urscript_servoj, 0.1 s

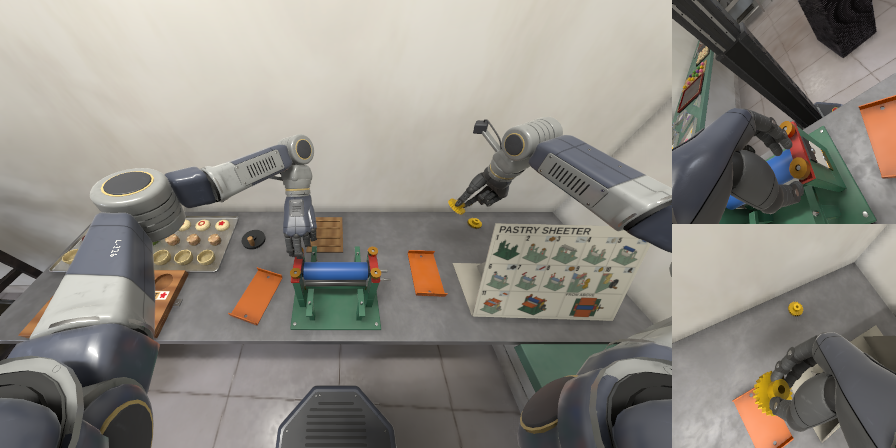R joints 56 94 -89 71 82 -77 81, 589 -362 1091, 0 44 -90, 50 -78 -38, 15, tips 14 31 124, 25 59 125, 5 62 126, -10 43 56, -22 42 51. L joints 14 89 -96 55 119 -111 -133, 471 102 1047, 0 0 -100, 100 6 0, 40, tips 15 -19 125, 24 -75 126, 6 -75 125, -10 -40 66, -21 -39 59. Torso joints 669. Base. Head 0 48. Camera 113 -1 1529, 67 0 -75, 0 -100 0
servoj([0.9750, 1.6414, -1.5609, 1.2426, 1.4320, -1.3353, 1.4082]) # right
rq_move(216) # right
set_thumb([0.014, 0.031, 0.124]) # right
set_index([0.025, 0.059, 0.125]) # right
set_middle([0.005, 0.062, 0.126]) # right
set_ring([-0.010, 0.043, 0.056]) # right
set_little([-0.022, 0.042, 0.051]) # right
servoj([0.2505, 1.5509, -1.6748, 0.9534, 2.0729, -1.9303, -2.3233]) # left
rq_move(148) # left
set_thumb([0.015, -0.019, 0.125]) # left
set_index([0.024, -0.075, 0.126]) # left
set_middle([0.006, -0.075, 0.125]) # left
set_ring([-0.010, -0.040, 0.066]) # left
set_little([-0.021, -0.039, 0.059]) # left
set_torso([0.669])
set_base([0.000, 0.000, 0.0000])
set_head([0.0017, 0.8393])

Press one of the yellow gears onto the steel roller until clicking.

servoj([1.1451, 1.5503, -1.4717, 1.4256, 1.5961, -1.3251, 1.4349]) # right
rq_move(255) # right
set_thumb([0.018, 0.064, 0.109]) # right
set_index([0.021, 0.043, 0.119]) # right
set_middle([0.005, 0.043, 0.116]) # right
set_little([-0.021, 0.042, 0.051]) # right
servoj([0.2501, 1.5565, -1.6722, 0.9531, 2.0760, -1.9354, -2.3213]) # left
set_ring([-0.010, -0.040, 0.065]) # left
set_torso([0.666])
set_base([0.000, 0.000, 0.0001])
